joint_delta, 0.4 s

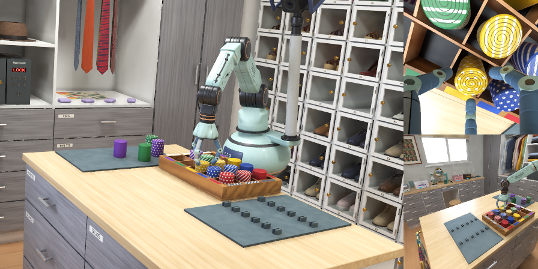R joints -33 43 78 -5 55 -53, 493 329 90, 0 -1 -100, 1 100 -1, 63, tips 0 -39 147, 34 20 146, -34 20 147. Torso joints 299. Base. Camera 1680 1922 601, -58 -79 -20, -81 57 10

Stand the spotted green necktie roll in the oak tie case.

R550419585507495468501t500500500i500500500m499500500
